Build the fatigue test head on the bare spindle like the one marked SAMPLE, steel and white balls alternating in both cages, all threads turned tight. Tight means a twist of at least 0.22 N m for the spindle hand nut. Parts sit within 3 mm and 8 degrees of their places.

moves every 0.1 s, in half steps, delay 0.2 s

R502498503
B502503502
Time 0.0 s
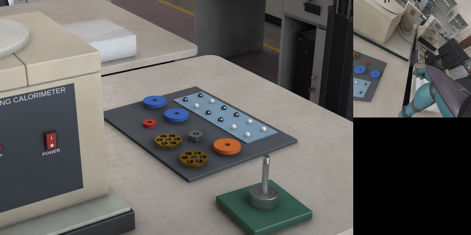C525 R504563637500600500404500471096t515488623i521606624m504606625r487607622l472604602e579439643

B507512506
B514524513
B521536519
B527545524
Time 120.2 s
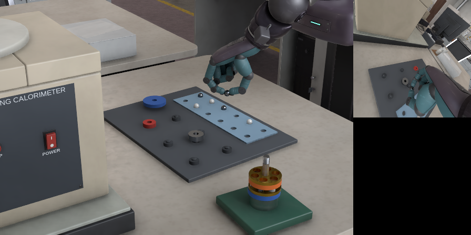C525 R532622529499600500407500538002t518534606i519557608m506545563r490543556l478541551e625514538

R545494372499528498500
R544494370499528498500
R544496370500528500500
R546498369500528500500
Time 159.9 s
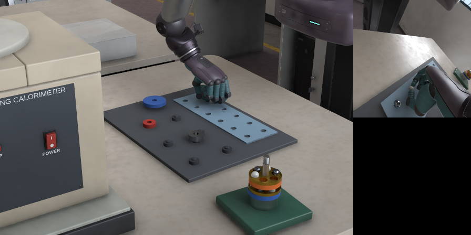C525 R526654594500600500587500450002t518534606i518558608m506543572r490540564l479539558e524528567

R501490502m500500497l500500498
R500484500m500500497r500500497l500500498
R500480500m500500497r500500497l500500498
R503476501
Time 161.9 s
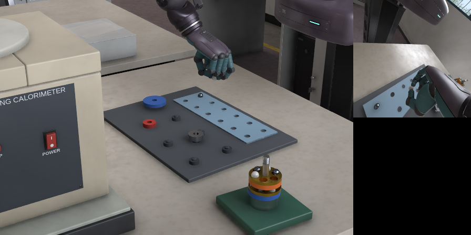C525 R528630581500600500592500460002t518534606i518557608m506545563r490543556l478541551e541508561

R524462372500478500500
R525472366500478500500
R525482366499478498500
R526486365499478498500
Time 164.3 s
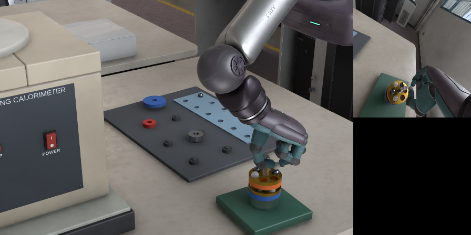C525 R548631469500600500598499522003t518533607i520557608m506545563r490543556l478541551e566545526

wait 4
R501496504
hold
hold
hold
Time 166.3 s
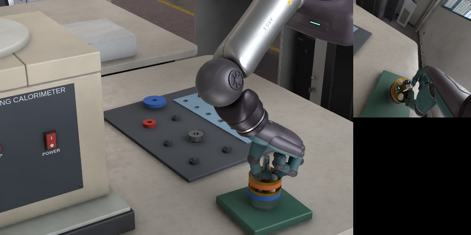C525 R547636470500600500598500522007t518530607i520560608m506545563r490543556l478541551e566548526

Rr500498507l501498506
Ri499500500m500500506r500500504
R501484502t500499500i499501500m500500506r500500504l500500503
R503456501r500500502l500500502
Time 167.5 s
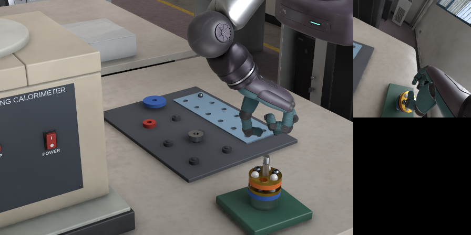C525 R544622489500600499599500510009t518530607i518564608m507544574r490540565l479539559e569521533

R470504644503522501500
R472504643502522499500
R472504643502522499500
R472502643500522500500
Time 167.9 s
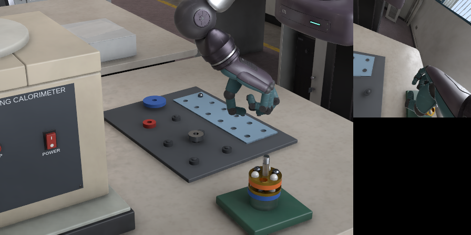C525 R539623512500600500600500498009t518530607i518564608m506544574r490540566l479539559e567511540

R472504643500522500500
R471504641500522500500
R472504640500522500500
R471504641502522499500
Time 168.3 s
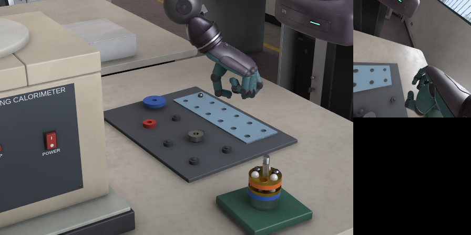C525 R534624536500600499599500485009t518530607i518564608m506544574r490540566l479539559e562506546

R472504640502522499500
R471506641500522500500
R471510641500522500500
R472514643500522500500
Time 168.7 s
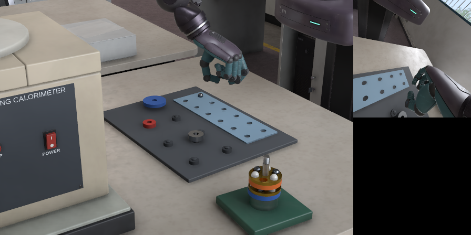C525 R528625561500600499596500471009t518530607i518564608m507544574r490540566l479539559e554504553

R472522640502524499500
R473528637501522502500
R474542635501522502500
R474556627501522502500
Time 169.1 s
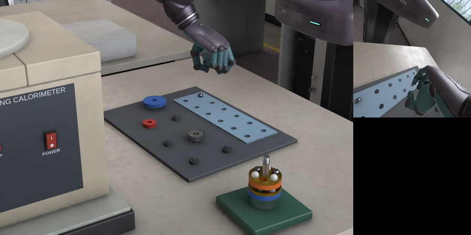C525 R523629584500600500591500458009t518530607i518564608m506544574r490540566l479539559e542507561

R479572610500522500500
R483586588500520500500
R489588560500516500500
R496578534
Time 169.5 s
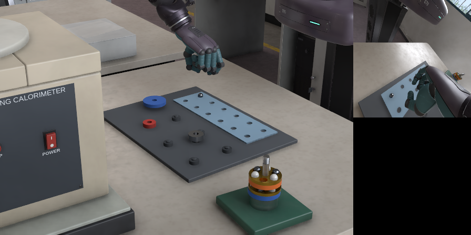C525 R520639601500600500586500449009t518530607i518564608m507544574r490540566l479539559e527518570

R500556514500506500500
R501532504
hold
hold
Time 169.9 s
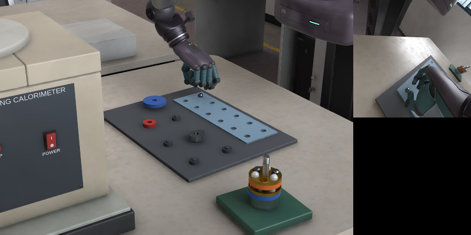C525 R519650605500600500583499444009t518530607i518564608m507544574r490540566l479539559e521527574

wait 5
R502500499
hold
hold
R503508501
R503516501t500505500i501495500
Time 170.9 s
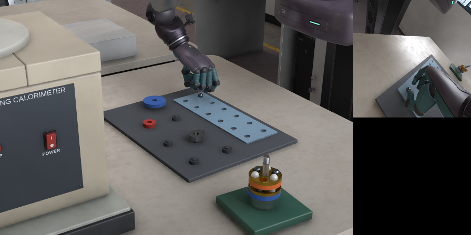C525 R519650604500600500583500444009t518530607i518564608m506544574r490540566l479539559e521527574

R503522501
R502520499i501495500
R500514500i500495500
R501508502i500495500
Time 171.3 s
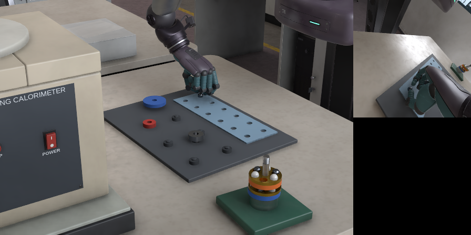C525 R519653604500600500583500444002t518534607i519559608m506544574r490540566l479539559e520530574

R501504502t500498499i500499499
Rt500501498i501497498m500500499r500500499l500500499
Rt500504497i501496497m500500497r500500497l501500497
Rt501505497i501495497
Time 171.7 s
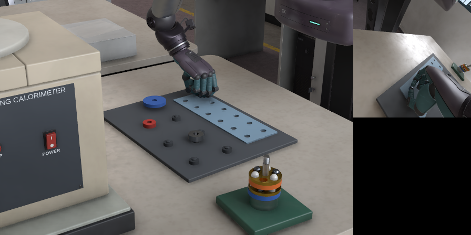C525 R519654604500600500583500444003t518533606i519557608m507544574r490540566l478539559e519531575

R501498502t501506497i501493497m500500497r500500497
R501494502m500500497r500500497l500500498
R503490501t500506498m500500497l500500498
R503484501m500500497r500500497l500500498
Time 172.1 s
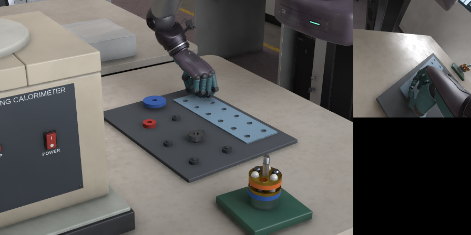C525 R519654604500600500583500444002t518534606i519557608m507544569r490540562l479539556e519531575

R503480501m500500497r500500497l500501498
R501476502
R501474502t500506497m500500497r500501497l500501498
R501474502
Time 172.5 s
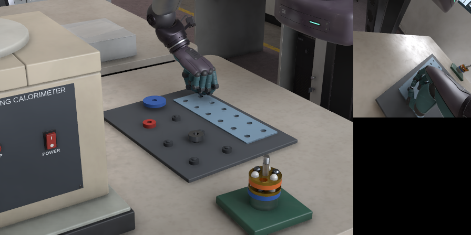C525 R519651604500600500583500444002t518534607i519557608m507544566r491540559l479540553e520528574

R501480502
Rm500501498r499501499l500501499
hold
hold
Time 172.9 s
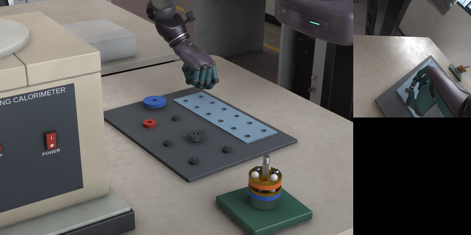C525 R519648604500600500583500444002t518534607i519557608m507544564r490541557l478541552e522526574

Rr500501499
hold
R502484496
R502460492
R505432475501498502500
R508412454501496502500
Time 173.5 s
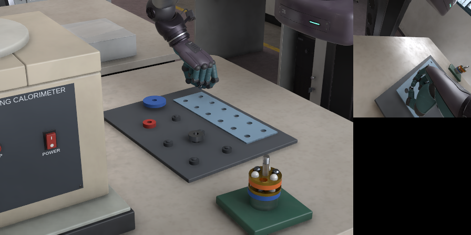C525 R519646604500600500583500444002t518534607i519557608m507545563r490542556l478542551e523524573

R514410426500494500500
R517420402500492500500
R522436388502492499500
R523450375500492500500
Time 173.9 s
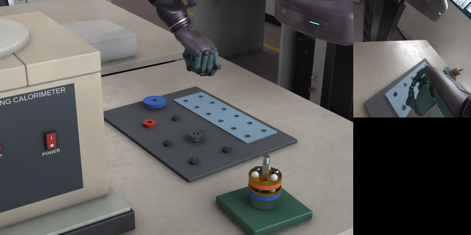C525 R521632594500600500585500447002t518534607i519557608m507545563r490542556l478542551e534511567

R524464369499494498500
R525474366499494498500
R525482366499494498500
R524486365500492500500
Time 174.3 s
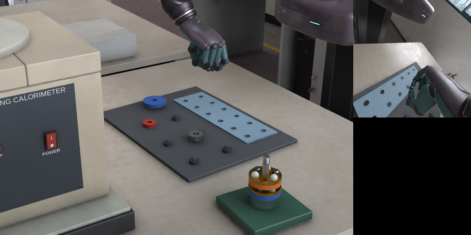C525 R524625575500600500587500450002t518534607i519557608m507545563r490542556l478542551e547504559

R524490365498492501500
R524494365498492501500
R524494365498494501500
R524496365498494501500
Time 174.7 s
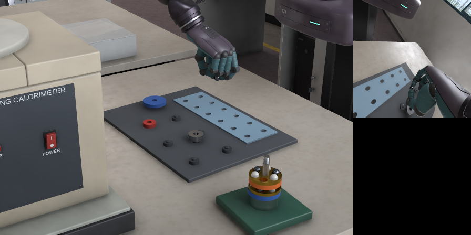C525 R528623552500600501589500454002t518534607i519557608m507545563r490542556l478542551e556503553

R524494365499494498500
R522496366499494498500
R523494368499494498500
R525494366498494501500
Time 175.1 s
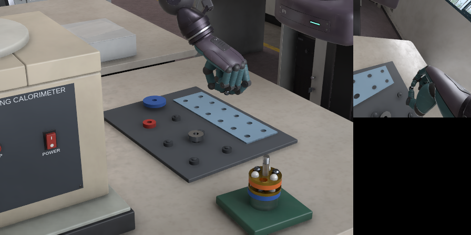C525 R531623530500600501590500457002t518534607i519557608m507545563r490542556l478542551e562505547

R525494366498492501500
R524494365498492501500
R522496366498492501500
R524496365498494501500
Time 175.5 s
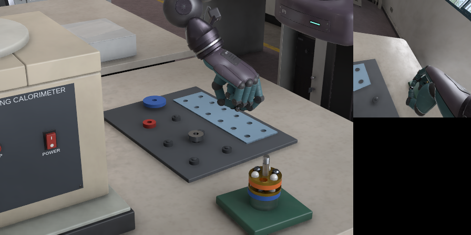C525 R535622507500600501592500461002t518534607i519557608m507545563r490542556l478542551e566511540

R525496366498494501500
R525498366497494499500
R524512379497494499500
R522532402
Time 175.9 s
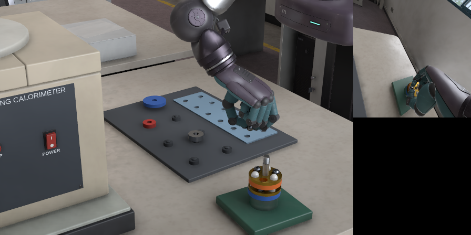C525 R539621484500600501594500465002t518534607i519557608m507545563r490542556l478542551e568520534

R515550435498496501500
R509556470
R503548493
R502528503
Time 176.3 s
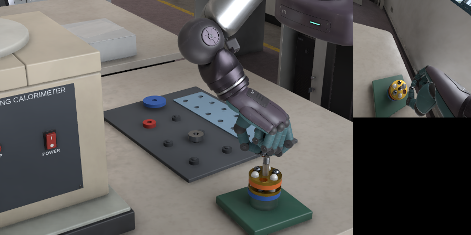C525 R542627468500600501595500467002t518534607i519557608m507545563r490542556l478542551e566533529

hold
hold
hold
hold
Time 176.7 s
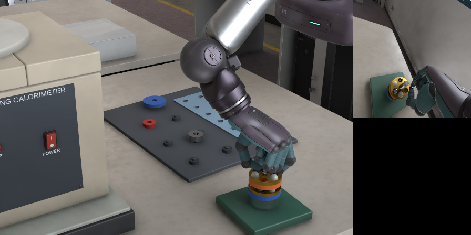C525 R542632468500600500595500468002t518534607i519557608m507545563r490542556l478542551e566535529

hold
hold
R501498504
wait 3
R501502504
R499510506500502500500
R499514506
R499516506
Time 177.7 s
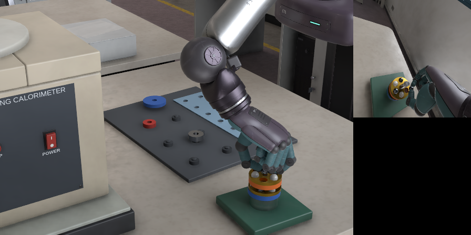C525 R542632468500600500595500468002t518534607i519557608m507545563r490542556l478542551e566535529

R501512504
R502510503t501504498i501495497
Rt500501499i500498499
R501504502t500499500i500501500
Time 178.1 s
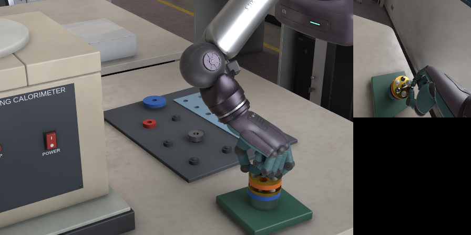C525 R542635468500600500594500467002t518534607i519557608m507545563r490542556l478542551e566536528

R501500502t500497500i500503500
Rt500495501i500504500
Rt500498500i499505500m500499505r500498503l500500502
R501494502m500498507r500498506l500499503
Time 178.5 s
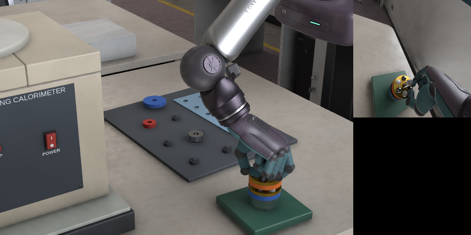C525 R542636468500600500594500467005t518532607i518559608m507545563r490542556l478542551e566537528

R501480502m500499509r500498506l500498503
R500460500t500501500r500500503l501498506
R499438498m500501504r500500502
R499424498r500500502
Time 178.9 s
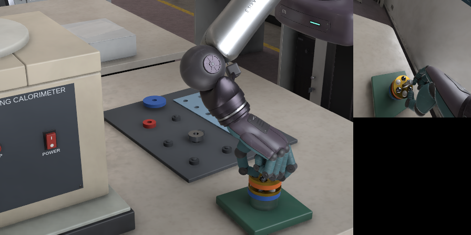C525 R542635468500600500594500467008t518530607i518563608m507543571r490540562l478540554e566535528

R499422498m500500502l500500502
R500430500r500500502
R500452500r500500502
Rr500500502
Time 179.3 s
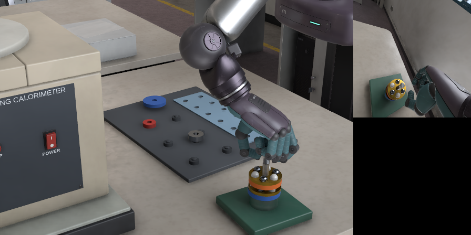C525 R542623467500600500594500467007t518531607i518563608m507544574r490540564l479539559e568529530

R499490503
hold
hold
Rt500500501i500501502m499500501
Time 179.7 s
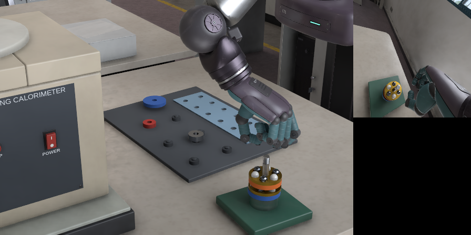C525 R542619467500600500594500467007t518531607i518563608m507543574r490540566l478539560e568527531

Rt500493508i499509510m499501510
R501498502t500477517i501524517m498514535
Rt499467516i504536513m498537547
Rt498468508i505531505m500558538
